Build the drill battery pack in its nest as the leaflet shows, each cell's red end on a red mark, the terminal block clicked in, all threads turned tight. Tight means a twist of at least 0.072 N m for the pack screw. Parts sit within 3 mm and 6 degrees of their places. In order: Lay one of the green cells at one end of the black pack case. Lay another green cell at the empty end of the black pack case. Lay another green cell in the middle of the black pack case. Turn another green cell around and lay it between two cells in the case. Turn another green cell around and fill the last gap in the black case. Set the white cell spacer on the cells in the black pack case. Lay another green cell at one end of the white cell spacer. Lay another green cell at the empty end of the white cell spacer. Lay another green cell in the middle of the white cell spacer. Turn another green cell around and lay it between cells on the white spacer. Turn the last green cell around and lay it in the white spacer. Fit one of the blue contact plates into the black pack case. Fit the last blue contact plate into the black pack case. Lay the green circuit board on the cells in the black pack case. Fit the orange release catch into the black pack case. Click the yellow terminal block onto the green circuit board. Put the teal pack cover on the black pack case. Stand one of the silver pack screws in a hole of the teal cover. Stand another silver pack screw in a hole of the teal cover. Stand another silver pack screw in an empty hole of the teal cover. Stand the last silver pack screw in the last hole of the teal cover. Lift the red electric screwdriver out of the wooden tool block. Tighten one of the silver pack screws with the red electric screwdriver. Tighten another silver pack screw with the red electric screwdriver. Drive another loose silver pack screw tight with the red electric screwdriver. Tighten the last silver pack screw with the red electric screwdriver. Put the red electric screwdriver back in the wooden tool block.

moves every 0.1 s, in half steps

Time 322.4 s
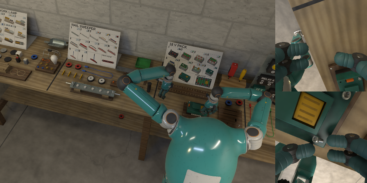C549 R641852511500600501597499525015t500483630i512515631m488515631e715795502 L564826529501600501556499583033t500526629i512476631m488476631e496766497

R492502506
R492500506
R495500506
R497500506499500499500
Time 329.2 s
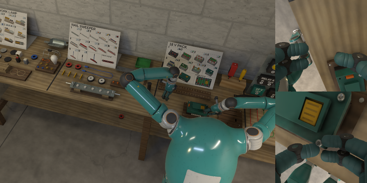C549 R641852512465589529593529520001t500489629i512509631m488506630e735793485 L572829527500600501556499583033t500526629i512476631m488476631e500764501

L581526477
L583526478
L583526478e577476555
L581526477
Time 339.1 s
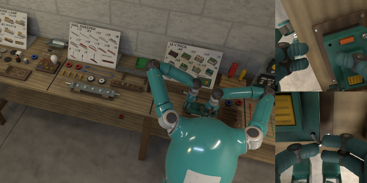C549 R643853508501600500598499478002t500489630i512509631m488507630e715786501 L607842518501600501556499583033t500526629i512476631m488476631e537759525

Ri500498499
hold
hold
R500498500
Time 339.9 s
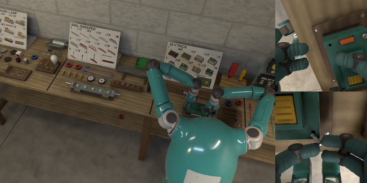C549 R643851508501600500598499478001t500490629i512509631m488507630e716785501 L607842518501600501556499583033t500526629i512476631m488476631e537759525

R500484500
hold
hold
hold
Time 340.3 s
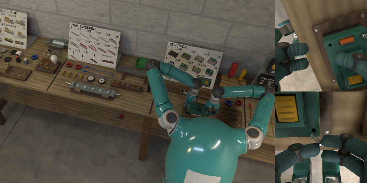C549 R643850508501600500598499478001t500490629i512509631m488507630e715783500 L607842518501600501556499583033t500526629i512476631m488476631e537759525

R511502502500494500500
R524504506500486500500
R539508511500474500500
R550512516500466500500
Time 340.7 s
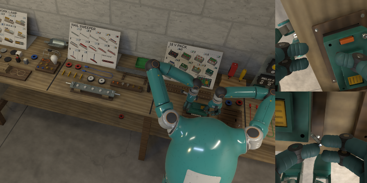C549 R649851510501600500600499492001t500490629i512509631m488507630e720784498 L607842518501600501556499583033t500526629i512476631m488476631e537759525

R559514519500462500500
R560514517500460500500
R559512516500460500500
R559512519500460500500
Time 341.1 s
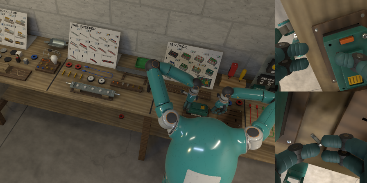C549 R660853513501600500598499518001t500490629i512509631m488507630e730786490 L607842518501600501556499583033t500526629i512476631m488476631e537759525

R559512519500460500500
R560514517500458500500
R560514517500458500500
R560516517500460500500e528500463
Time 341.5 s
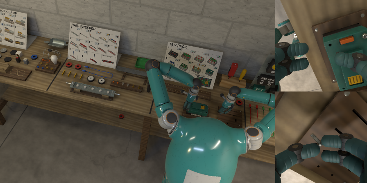C549 R675857518500600500587500550001t500490629i512509631m488507630e738788481 L607842518501600501556499583033t500526629i512476631m488476631e537759525

R555520518500462500500
R547526514500466500500
R530528509500478500500
R514526505
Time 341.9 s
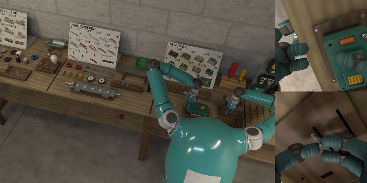C549 R684861520500600500575500566001t500490629i512509631m488507630e742790476 L607842518501600501556499583033t500526629i512476631m488476631e537759525

R504516501500498500500
hold
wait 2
R499502501
R500506503
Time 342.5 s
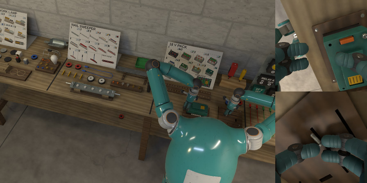C549 R684864520500600500574500567001t500490629i512509631m488507630e742791476 L607842518501600501556499583033t500526629i512476631m488476631e537759525

R500508500
R500506500
R500504500
hold
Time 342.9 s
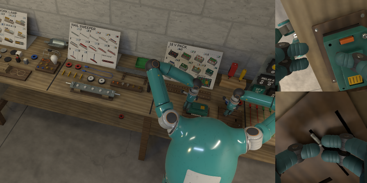C549 R684865520500600500574500567001t500490629i512509631m488507630e742791476 L607842518501600501556499583033t500526629i512476631m488476631e537759525

hold
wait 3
Ri500499500
Rt500499500i500501500m500501500
Rt500497500i500502500m500503500
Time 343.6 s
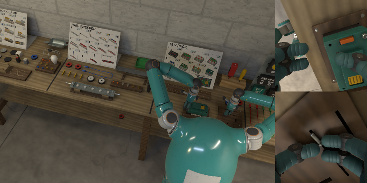C549 R684865520500600500574500567001t500490629i512509631m488507630e742791476 L607842518501600501556499583033t500526629i512476631m488476631e537759525

Rt500496500i500504500m500504500
Rt500495500i500505500m500505500
Rt500495500i500506500m500507500
hold
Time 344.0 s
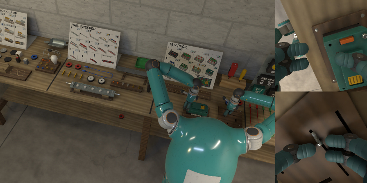C549 R684865520500600500574500567013t500484629i512514631m488514630e742791476 L607842518501600501556499583033t500526629i512476631m488476631e537759525

hold
hold
hold
R500492500
R500484500
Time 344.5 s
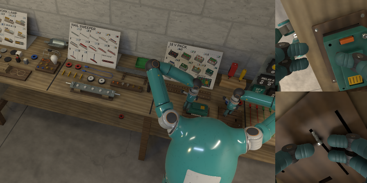C549 R684865520500600500574500567016t500483629i512516631m488516630e742791476 L607842518501600501556499583033t500526629i512476631m488476631e537759525

R500486500
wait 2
R500500500
R500500500500498500500t500496500i500504499m500504500
R499500499501490499500
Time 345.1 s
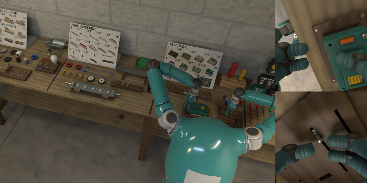C549 R684863520500600500574500567018t500482629i512517631m488517630e742790476 L607842518501600501556499583033t500526629i512476631m488476631e537759525

R497500500501480499500i500503500
R496502502500460500500
R494502500500444500500
R494502497500442500500
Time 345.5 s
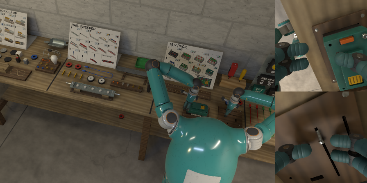C549 R683863520500600500557500582024t500479629i512520631m488520630e742791477 L607842518501600501556499583033t500526629i512476631m488476631e537759525

R494502500500446500500e500496503
R496508502500462500500
R497512500500480500500
R499508499501492501500
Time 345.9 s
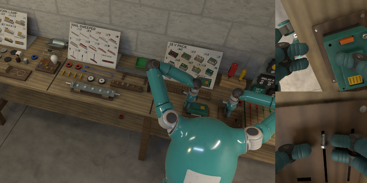C549 R682864520500600500526500597024t500479629i512520631m488520630e741791478 L607842518501600501556499583033t500526629i512476631m488476631e537759526

L500500500
R500502497500500500500
R500500497
R500500497
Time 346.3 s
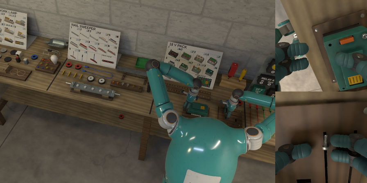C549 R682865520500600501525500597024t500479629i512520631m488520630e742791477 L607842518501600501556499583033t500526629i512476631m488476631e537759526

hold
R500500497
hold
R499500499
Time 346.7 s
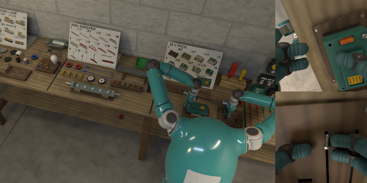C549 R682865519500600501525500597024t500479629i512520631m488520630e742791477 L607842518501600501556499583033t500526629i512476631m488476631e537759526

R497500497
R498500496
hold
hold
hold
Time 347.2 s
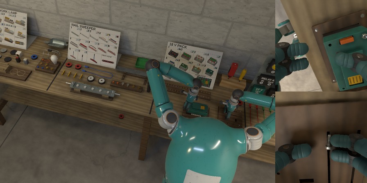C549 R682865519500600501525500597024t500479629i512520631m488520630e742791477 L607842518501600501556499583033t500526629i512476631m488476631e537759526

R500500497
hold
hold
hold
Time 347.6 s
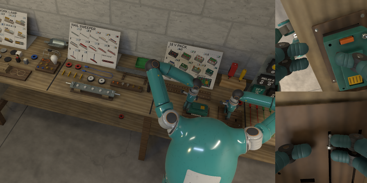C549 R682865518500600500525500597024t500479629i512520631m488520630e742791477 L607842518501600501556499583033t500526629i512476631m488476631e537759526

R500496503500498500500t500502500i500499500
R500492506500494500500m500499500
R498490511500484500500t500501500
R498492517500474500500t500501500
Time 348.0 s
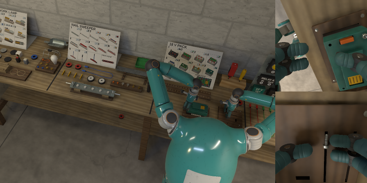C549 R682864520500600500519500598022t500480629i512519631m488520630e742791477 L607842518501600501556499583033t500526629i512476631m488476631e537759526

R499494516500476500500
R499496510500484500500
R499498504501492499500t500501500i500499500
hold
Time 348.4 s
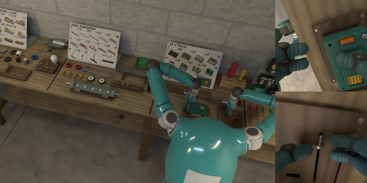C549 R682863522500600501507499600021t500481629i512519631m488519630e741791479 L607842518501600501556499583033t500526629i512476631m488476631e537759526

Rt500502500i500498500m500497500
Rt500501500i500499500m500499500
R501500499499502501500
R501502496499510501500t500499500i500501500
R502502491500520500500t500498500i500502500m500501500
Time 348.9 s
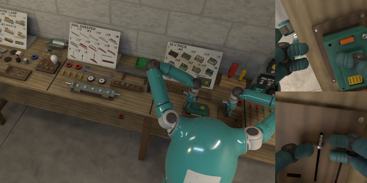C549 R682863522499600500509500600019t500482629i512518630m488518630e741791478 L607842518501600501556499583033t500526629i512476631m488476631e537759526

R502506489500524500500t500497500m500502500
R502510489500524500500i500502500
R501510493
R498508496
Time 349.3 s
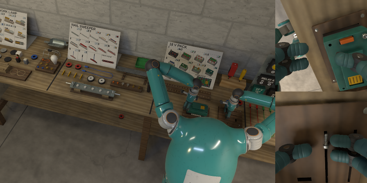C549 R682864519500600501524500597023t500479629i512520631m488520630e742792477 L607842518501600501556499583033t500526629i512476631m488476631e537759526

R498504496500500500500
hold
R500500497
hold
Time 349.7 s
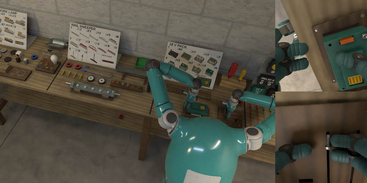C549 R682865519500600501524500597024t500479629i512520631m488520630e742792477 L607842518501600501556499583033t500526629i512476631m488476631e537759526

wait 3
R499498499
hold
R499500499
hold
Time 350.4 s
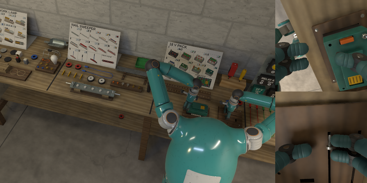C549 R682865518500600501524499597024t500479629i512520631m488520630e742792477 L607842518501600501556499583033t500526629i512476631m488476631e537759526

hold
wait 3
R500500497
hold
hold
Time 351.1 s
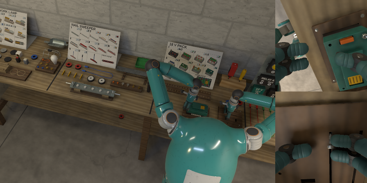C549 R682865518500600501524500597024t500479629i512520631m488520630e742792477 L607842518501600501556499583033t500526629i512476631m488476631e537759526

R500502500
hold
hold
hold
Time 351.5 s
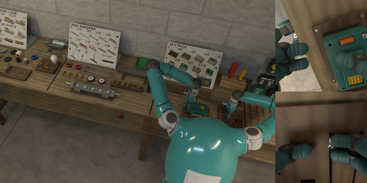C549 R682865518500600501524500597024t500479629i512520631m488520630e742792477 L607842518501600501556499583033t500526629i512476631m488476631e537759526

R499500499
hold
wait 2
R502496504
R502494507500502500500
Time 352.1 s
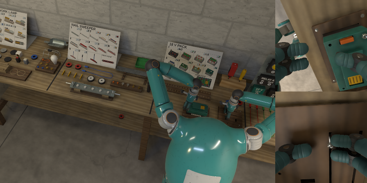C549 R682865518500600501525500597024t500479629i512520631m488520630e742792477 L607842518501600501556499583033t500526629i512476631m488476631e537759526

R502490507500506500500
R502488504500512500500t500503500i500496500m500497500e497488500
R503492503500528500500t500502500i500499500m500499500e499488499
R506498503500546500500t500503500i500497500m500497500
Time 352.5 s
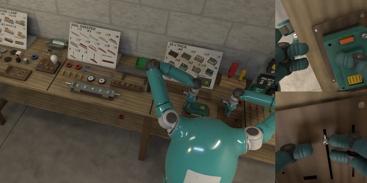C549 R682863519500600501535499594021t500481629i512518631m488519630e742790477 L607842518501600501556499583033t500526629i512476631m488476631e537759525

R506502503500558500500t500501500i500499500m500499500
R506500503500562500500
R504500501500548500500
R501500501500530500500i500499500m500499500
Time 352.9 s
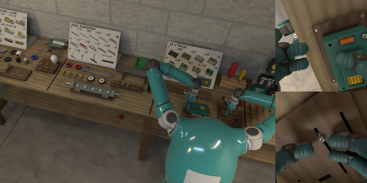C549 R683863520500600501570499572019t500482629i512517631m488518630e742791476 L607842518501600501556499583033t500526629i512476631m488476631e537759525

R501500501500514500500
hold
Rt500501500
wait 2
R501508501
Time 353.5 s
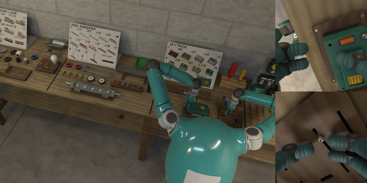C549 R683863520500600501574499567017t500482629i512516630m488517630e742791476 L607842518501600501556499583033t500526629i512476631m488476631e537759525

R501516501500502500500t500504500i500496500m500496500
R501512501i500495500m500495500
Rt500504500i500495500
Rt500504500i500495500m500495500
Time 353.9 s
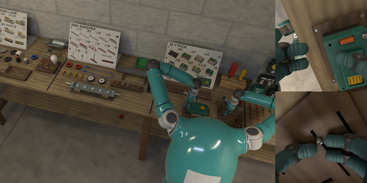C549 R684865520500600501575499567008t500486629i512512631m488512630e742792476 L607842518501600501556499583033t500526629i512476631m488476631e537759525

Ri500495500m500495500
Rt500503500i500495500m500495500
Rt500504500i500495500m500495500
Rt500499500i500500499m500495500
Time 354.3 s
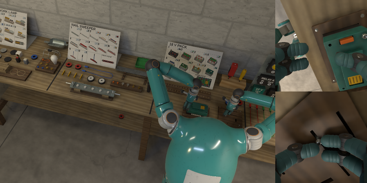C549 R684865520500600501574499567001t500489630i512508631m488507630e742792476 L607842518501600501556499583033t500526629i512476631m488476631e537759525

Rt500500499i500499499m500500499
Rm500502500
Rt500502499i500497500m500501500
hold
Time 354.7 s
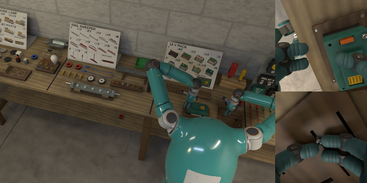C549 R684865520500600501575499567002t500489630i512508631m488507630e742792476 L607842518501600501556499583033t500526629i512476631m488476631e537759525

hold
Rt500502499i500498499
R500496500
R500494500
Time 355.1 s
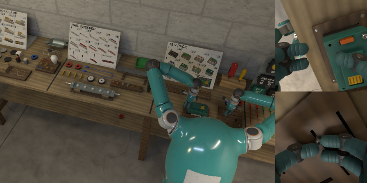C549 R684864520500600501575499567001t500489630i512507631m488506630e742792476 L607842518501600501556499583033t500526629i512476631m488476631e537759525

R500494500
hold
hold
hold
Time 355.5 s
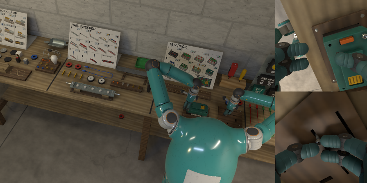C549 R684864520500600501574499567001t500489630i512508631m488506630e742791476 L607842518501600501556499583033t500526629i512476631m488476631e537759525

R494498500
R487496502
R486496503
R487498502
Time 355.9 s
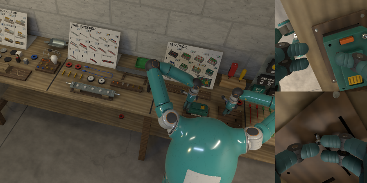C549 R681863521500600501574499567001t500489630i512508631m488506630e741791478 L607842518501600501556499583033t500526629i512476631m488476631e537759525

R490498502
R493500502
R497506500
R500510500
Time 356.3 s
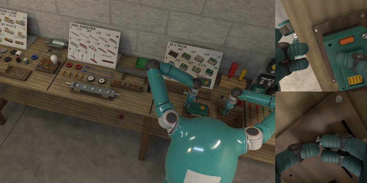C549 R680864521500600501575499567001t500489630i512508631m488506630e740792479 L607842518501600501556499583033t500526629i512476631m488476631e537759525

R501510499
R500506500
R500504500
hold
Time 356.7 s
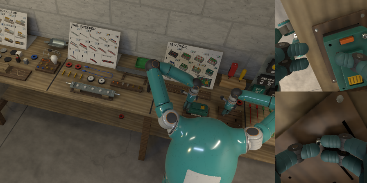C549 R680865521500600501574499567000t500490629i512508630m488506630e740792479 L607842518501600501556499583033t500526629i512476631m488476631e537759525

hold
R500498500
R500492500e500488500
R500486500
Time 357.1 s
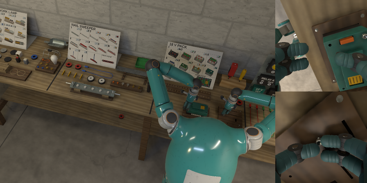C549 R680864521500600501574499567000t500490629i512508631m488506630e740791479 L607842518501600501556499583033t500526629i512476631m488476631e537759526

R500482500
R500482500
R500486500
hold
